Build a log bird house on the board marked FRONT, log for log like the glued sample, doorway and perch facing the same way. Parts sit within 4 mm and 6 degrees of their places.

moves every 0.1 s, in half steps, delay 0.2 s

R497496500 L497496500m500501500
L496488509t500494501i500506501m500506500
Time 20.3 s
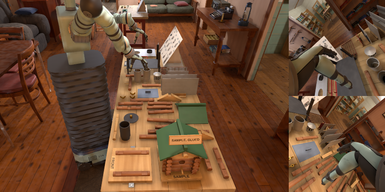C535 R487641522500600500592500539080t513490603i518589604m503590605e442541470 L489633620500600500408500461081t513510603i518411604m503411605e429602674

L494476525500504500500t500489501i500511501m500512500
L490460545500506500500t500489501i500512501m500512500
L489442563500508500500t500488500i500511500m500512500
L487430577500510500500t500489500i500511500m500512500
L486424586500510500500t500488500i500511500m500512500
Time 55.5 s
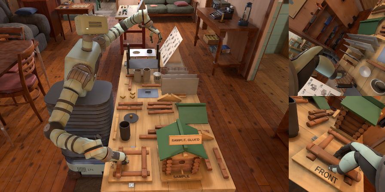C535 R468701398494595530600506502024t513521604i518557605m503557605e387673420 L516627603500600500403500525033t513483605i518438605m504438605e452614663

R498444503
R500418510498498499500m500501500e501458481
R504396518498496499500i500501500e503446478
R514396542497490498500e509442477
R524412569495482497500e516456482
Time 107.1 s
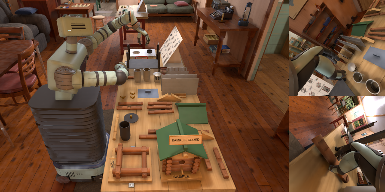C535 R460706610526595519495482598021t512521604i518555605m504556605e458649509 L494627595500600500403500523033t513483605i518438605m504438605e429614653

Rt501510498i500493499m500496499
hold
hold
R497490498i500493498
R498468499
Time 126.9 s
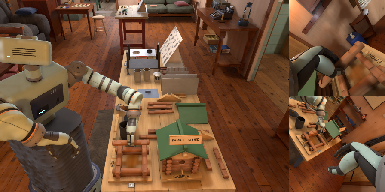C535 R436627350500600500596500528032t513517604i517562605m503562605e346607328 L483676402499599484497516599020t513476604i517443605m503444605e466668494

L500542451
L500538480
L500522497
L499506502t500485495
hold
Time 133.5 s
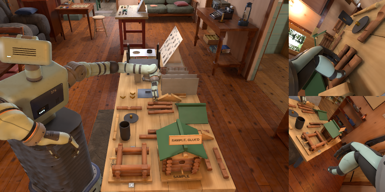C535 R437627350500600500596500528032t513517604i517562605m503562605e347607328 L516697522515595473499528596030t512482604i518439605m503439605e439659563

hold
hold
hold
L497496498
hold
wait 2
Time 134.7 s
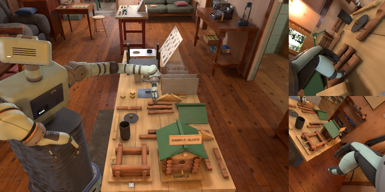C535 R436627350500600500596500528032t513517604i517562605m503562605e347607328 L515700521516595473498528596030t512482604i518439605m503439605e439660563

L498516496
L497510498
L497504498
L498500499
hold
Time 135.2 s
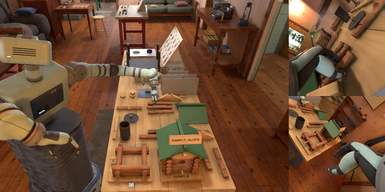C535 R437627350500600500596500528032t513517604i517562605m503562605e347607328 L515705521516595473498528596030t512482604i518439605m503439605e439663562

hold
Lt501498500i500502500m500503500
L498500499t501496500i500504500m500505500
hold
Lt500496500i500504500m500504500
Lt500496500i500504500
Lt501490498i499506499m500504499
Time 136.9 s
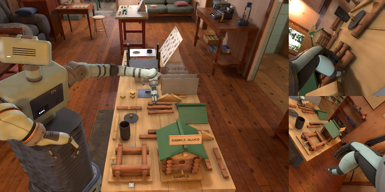C535 R436627350500600500596500528032t513517604i517562605m503562605e347607328 L515705521516595473498528596020t512477605i518445605m504445605e439664561

L486406475t501493498i500503499e500462514
L476412441500500500500t501492498e497476510
L465428411t500491498i500505499e498484506
L458442397500500500500t500489497i500506499m500505498
L456448393t500487496i500507498
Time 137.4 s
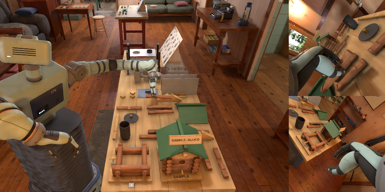C535 R436627350500600500596500528032t513517604i517562605m503562605e347607328 L511683509516595474498527596021t513478605i518444605m503445606e437654566

L456450390t500486496i500508498m500506498
L456452390t500487497
L454454389500498500500
L454456389
L454458389
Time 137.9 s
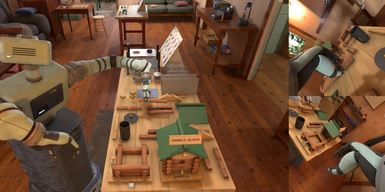C535 R436627350500600500596500528032t513517604i517562605m503562605e347607328 L500672482516595475498526597020t513477604i518445605m503445606e441648565

L455460387t500488497i499506499
L455462387t500489497i499505499m500505498
L455462387t500490498
L455464384t500491498i500504499
L455468384498498499500t500492498m500504499
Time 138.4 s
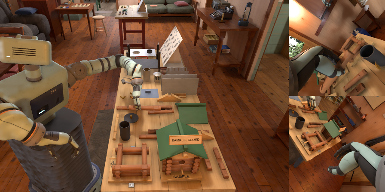C535 R436627350500600500596500528032t513517604i517562605m503562605e347607328 L488662452516596476497525597020t513477605i518445605m503445606e455641553

L455478384t500493498i500503499
L455496387e544526387
L461538406e526546405
L470578432500500500500t500492498i500504499e505564435
L483594461t500490498i500505499m501505498
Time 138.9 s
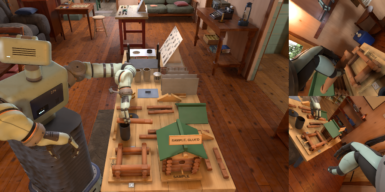C535 R436627350500600500596500528032t513517604i517562605m503562605e347607328 L477659421517596476496525597021t513478605i518444605m503445606e470644526

L493592483t500488497i500506498
L496576495
L497550500t500489497
L497524500i500505499
L497506500t500487497i500506499m500506498
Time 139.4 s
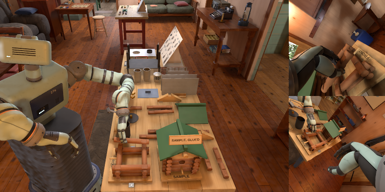C535 R436627350500600500596500528032t513517604i517562605m503562605e346607328 L474681413516596476496525597020t513478604i518445605m504445606e468660518

hold
hold
Lt500488497
Lt500490497i499505499m500505498
L500496503t500491498i499504499
Lt500492498
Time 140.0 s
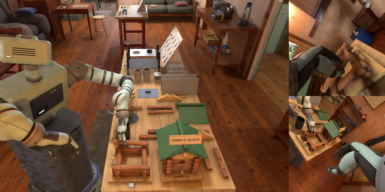C535 R436627350500600500596500528032t513517604i517562605m503562605e346607328 L474684413516596476496525597020t513477605i518445605m504445606e467662518

Lm500504498
Lt500492498
hold
hold
L499500502497500498500t500493498i500503499m500504499
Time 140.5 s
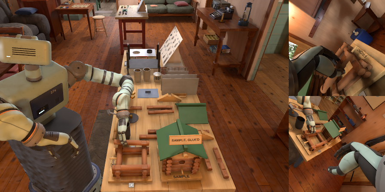C535 R436627350500600500596500528032t513517604i517562605m503562605e346607328 L474684413516596476496525597020t513478605i518445605m503445605e467662518

L498504503496500495500t500492498
L498506503495500494500
L498506503493500493500t500491498i500504499
L498508503493500493500t500490498i500505499m500505498
L496508502495502494500
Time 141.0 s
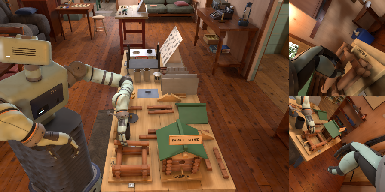C535 R436627350500600500596500528032t513517604i517562605m503562605e346607328 L474685414519595474496527596021t513478604i518444605m503445606e466664519

L496512502495502494500
L498514503496500495500
L498516503t500491498i500504499
L499516502498500499500
L499514502t500492498m501504499
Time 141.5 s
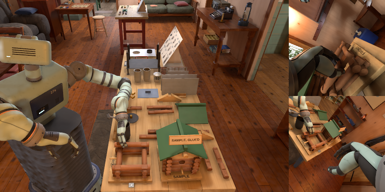C535 R436627350500600500596500528032t513517604i517562605m503562605e346607328 L474688414524592469499532595020t513478605i518445605m503445605e463669522

L499508502
Li500503499
hold
L499500502t500491498i500504499m500505498
Lt500490498i500506499
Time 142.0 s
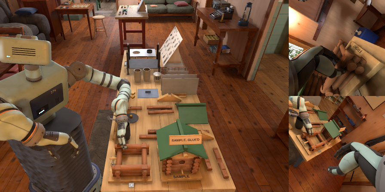C535 R436627350500600500596500528032t513517604i517562605m503562605e346607328 L474692414525591468499533594020t513478604i518444605m503445606e462671522

Lt500491498i500505499
L499498502t500497500i500501500m500501500
Lt500501500i500499500m500499500
Lt500502500i500498500m500498500
Lt500502500i500498500m500498500
L499496502t500503500i500497500m500497500
Lt500504500i500495500m500494500
L499488502i500497500m500495500
L499478502i500498500m500497500
L498462503
L498446506
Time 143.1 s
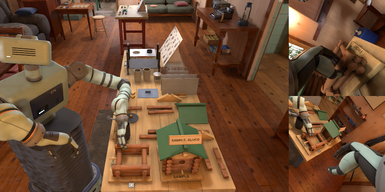C535 R436627350500600500596500528032t513517604i517562605m503562605e346607328 L474691414525592468499533594032t512483605i518439605m503438606e462671522

L500426520
L504412542502500501500
L509432577505500503500
L513462605507502505500e478440597
L513488620505502506500
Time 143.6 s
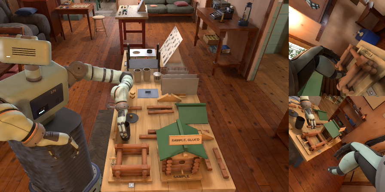C535 R436627349500600500596500528032t513517604i517562605m503562605e346607328 L475673421524592469499532595033t512483605i518438605m503437606e466659526

L512504624507502507500
L508516623510502507500
L500522618510500507500
L494522594510500507500
L493518569508502506500
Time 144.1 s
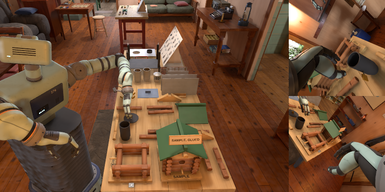C535 R436627350500600500596500528032t513517604i517562605m503562605e346607328 L478673453519595475499526597033t512483605i518438605m503437606e454641555

L493516559508502506500
L492516556508500506500
L488520558508500506500e467484518
L482522563508502506500e460544535
L480524569510502507500e455562539
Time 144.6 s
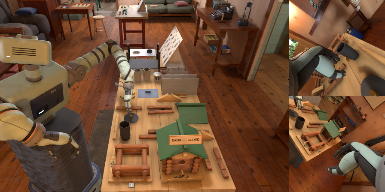C535 R436627350500600500596500528032t513517604i517562605m503562605e347607328 L475680472513597482498518598033t512483605i518438605m503437606e439622566

L480528577511500508500
L473538589515502510500
L469544596517502510500
L469546591517502510500
L474542577513502509500
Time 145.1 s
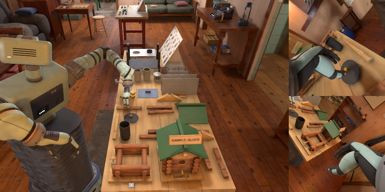C535 R437627350500600500596500528032t513517604i517562605m503562605e347607328 L470688492506599491499509600033t512483605i518438605m503437606e426636575

L483536552510502507500
L489526529507500505500
L493512513
hold
hold
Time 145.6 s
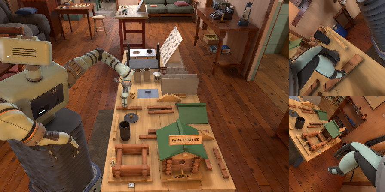C535 R436627350500600500596500528032t513517604i517562605m503562605e347607328 L465698508500600499499501600033t512483605i518438605m503437606e414642579

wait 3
L498498499
hold
hold
L497508500
L496520499502500501500
L498526499
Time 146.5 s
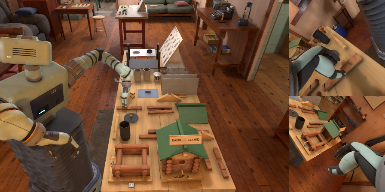C535 R436627350500600500596500528032t513517604i517562605m503562605e347607328 L465698508500600499499501600033t512483605i518438605m503437606e414642579

L500526500
L497520500
L497512500
hold
L497498500
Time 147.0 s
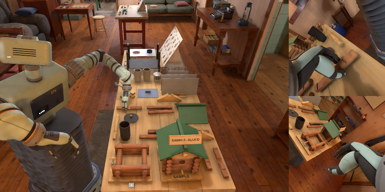C535 R437627350500600500596500528032t513517604i517562605m503562605e347607328 L465706507499600500499500600033t512483605i518438605m503437606e416644579

hold
hold
hold
Le497522498
Le488546496
Le483562493
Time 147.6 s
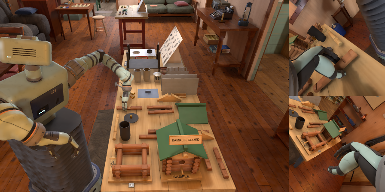C535 R436627350500600500596500528032t513517604i517562605m503562605e347607328 L465706507500600500499500600033t512483605i518438605m503437606e416644579

Le487556491
hold
hold
hold
hold
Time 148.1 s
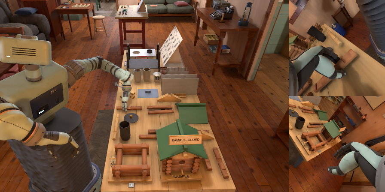C535 R436627350500600500596500528032t513517604i517562605m503562605e347607328 L465706508500600500499500600033t512483605i518438605m503437606e412656577

Lt500496500i500502500m500503500
L500498500t500493500i500505500m500506500
hold
Lt500495500i500505500m500506500
L497498500t501496499m500502499
L497494500t501487496i499508498m500504498
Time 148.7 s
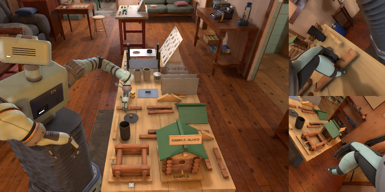C535 R436627350500600500596500528032t513517604i517562605m503562605e347607328 L465706507500600500499500600023t512478605i518443605m503443606e412656577

L497474498t502479493i499512496m500506497
L500452490501496498500t502481494
L511436464500488500500m501507497
L520428433500478500500t501483495m501507498
L528432412500472500500t501484495e583448476
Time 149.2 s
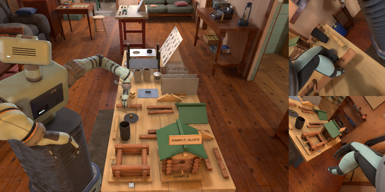C535 R436627350500600500596500528032t513517604i517562605m503562605e347607328 L466697504500600500495500600019t513476604i518444605m503444605e416651578

L531438404498470499500i500510497m500506498
L526450415498474499500
L519460432498480499500t501485495i500509497m500505498
L513466443496482499500t501486496i499508498
L517464446496480499500t501487496e548468463
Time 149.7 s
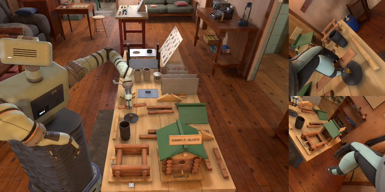C535 R437627350500600500596500528032t513517604i517562605m503562605e347608328 L473684483499600502473498596019t512476604i518444605m503444605e434636571

Re502494501 L521462439498478499500t501486496e558536460
L523460430498476499500e570566447
L524460419498474499500e578564428
L522454403498468499500e586548404
L520452389500462497500e588532376
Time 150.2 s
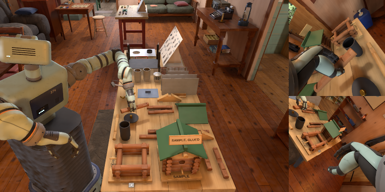C535 R436627350500600500596500528032t513517604i517562605m503562605e347607328 L479675465499600500454499589019t512476604i518444605m503444605e449634559

L515456383500458497500t501487497
L504466380498454499500
L494480381498450499500
L484494381500450497500t501488496i500508498m500504499
L472508387498448499500t501489497i500507498
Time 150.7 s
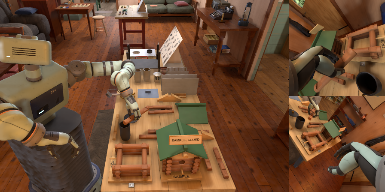C535 R436627350500600500596500528032t513517604i517562605m503562605e346607328 L483665434499600500424499565020t512476605i518444605m503444605e471639526

L462522392498446499500t501490497i500506498
L453534398498446499500
L453540405498450499500
L456544417498456499500t501488496i500508498
L465546438498464499500t501486496m500505498
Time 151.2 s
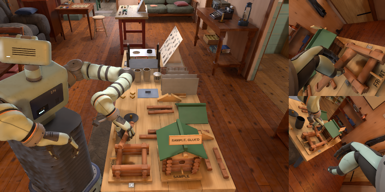C535 R436627349500600500596500528032t513517604i517562605m503562605e346607328 L474671404499600500402499520020t512476604i518444605m503444605e473632485

L478542465499478502500t501485496i499509498
L490532486499490502500t502484495i499510497m500506498
L496516499
Lt501485495
hold
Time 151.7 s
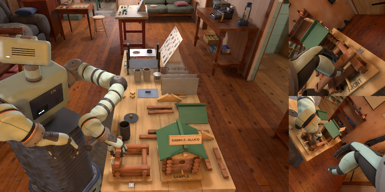C535 R436627349500600500596500528032t513517604i517562605m503562605e346607328 L468681391500600500400500497019t512476604i518444605m503444605e464632463

Lt501486496
hold
hold
L501496506
Li500509498
hold
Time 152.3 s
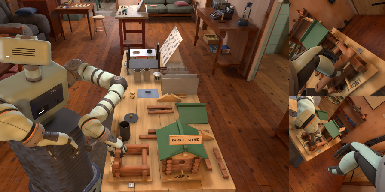C535 R436627349500600500596500528032t513517604i517562605m503562605e346607328 L468682391500600500400500497019t512476604i518444605m503444605e464633464

hold
L498500503501500498500t501486496m501505498
L498502503502500497500
L497502500503500495500t501488497i499508498
L497504500505498493500i499507498
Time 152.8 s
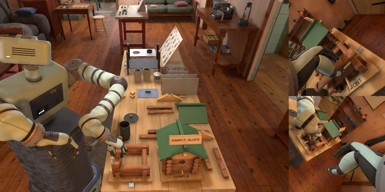C535 R436627349500600500596500528032t513517604i517562605m503562605e346607328 L468682392501600501400501497019t512476604i518444605m503444605e464633463

L496506502506498492500m500504499
L496506502506500492500
L498504503505500493500
L498506503505500493500
L498510503503500495500t501489497
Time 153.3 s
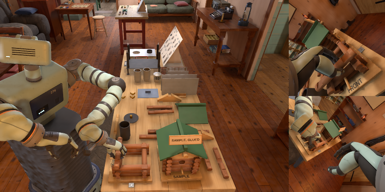C535 R436627349500600500596500528032t513517604i517562605m503562605e346607328 L468684392507600506400508497020t512476604i518444605m504443605e462633460

L498514503502500497500
L499514502
L499514502
L498510503
L498506503
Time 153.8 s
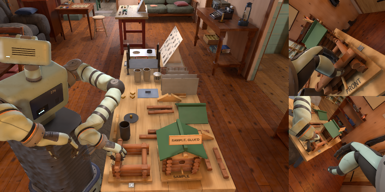C535 R436627349500600500596500528032t513517604i517562605m503562605e346607328 L468689391510599508401510497020t512476604i518444605m504443605e461635459

hold
hold
hold
Lt502488497i500508498e500520500
Le499544504
Le497558505
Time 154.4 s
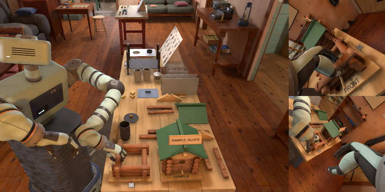C535 R436627349500600500596500528032t513517604i517562605m503562605e346607328 L468690392510599508401510497019t512476604i518444605m504443605e461636458

Le492560504
hold
Le496520499
hold
Lt501489497i499507498
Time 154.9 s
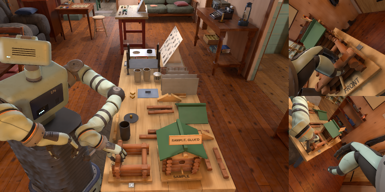C535 R436627349500600500596500528032t513517604i517562605m503562605e346607328 L468690391510599508401510497019t513476604i518444605m504443605e460647460

hold
Lt501492498i499505499
Lt500497499i500502499m500501499
L498496503t500501500i501500500m500499500e500492497
Lt500501500i501499500
Lt500502500i500498500m500498500
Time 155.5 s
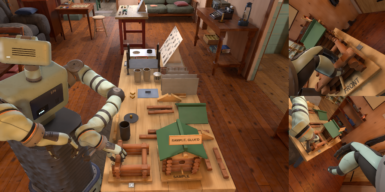C535 R436627349500600500596500528032t513517604i517562605m503562605e346607328 L468690391510599508401510497020t512476604i518444605m504443605e460648460

Lt500502500i500497500m500497500
L499494504t500505500i500495500m500495500
L499488504t500505500i500496500m500496500
L498480503m500498500
L498464503i499499500
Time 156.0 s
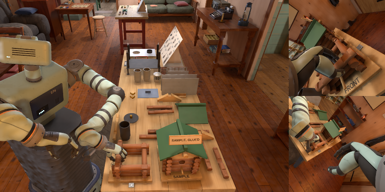C535 R436627349500600500596500528032t513517604i517562605m503562605e346607328 L468689392510599508401510497028t512480604i519440605m504439605e460646460

L501450508500502500500
L513442536501512498500
L527440569501524496500
L540456595501534496500e550518612
L546476611503538495500e541550635
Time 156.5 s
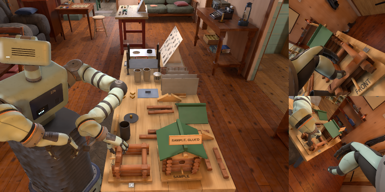C535 R436627349500600500596500528032t513517604i517562605m503562605e346607328 L470678396512599508401512504033t512483604i518438605m504438605e464639463

L550488616503540495500e528556647
L550494616503542495500
L550498616505542493500
L550500616503542492500
L550506616503540492500
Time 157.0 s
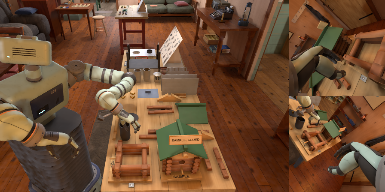C535 R436627349500600500596500528032t513517604i517562605m503562605e346607328 L484673426518598503410516540033t512483604i518438605m504438605e473648501

L550510616505540493500
L548516615503542495500
L548522612502542494500
L546526611502542494500
L544530607503542495500
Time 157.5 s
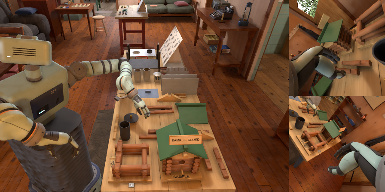C535 R436627350500600500596500528032t513517604i517562605m503562605e346607328 L498677457525597497433519572033t512483604i518438605m504438605e461645545

L541530601502538494500
Re503502500 L541530593501534496500e469464522
L544532593502534494500e478536524
L547536600502538494500e483580520
L542538603502538494500
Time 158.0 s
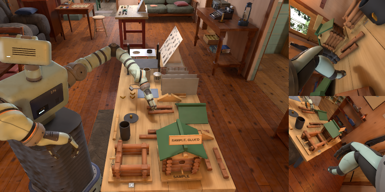C535 R436627350500600500596500528032t513517604i517562605m503562605e346607328 L510686485527596491464519591033t512483604i518438605m504438605e445626562

L537536593502534494500
L528534571501528496500
L515530545502520497500
L507518522504512498500
L500506507
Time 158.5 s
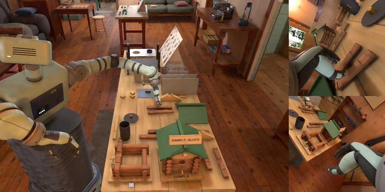C535 R437627350500600500596500528032t513517604i517562605m503562605e346607328 L521696509528594482493521598033t512483604i518438605m504438605e442647564

hold
L497496498500500500500
hold
hold
hold
hold
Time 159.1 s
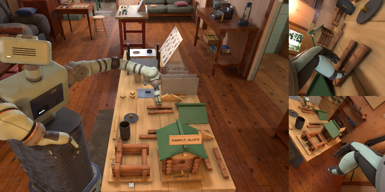C535 R436627350500600500596500528032t513517604i517562605m503562605e346607328 L522698511528594482497519598033t512483604i518438605m504438605e443651563

L497494498
hold
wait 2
L498508499501500498500
L500520497
L500526497
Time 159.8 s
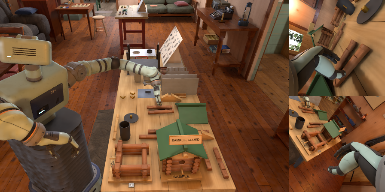C535 R436627350500600500596500528032t513517604i517562605m503562605e346607328 L522698510528594482497519598033t512483604i518438605m504438605e443650563

L498528499
L497520500
L497512500
L497504500
hold
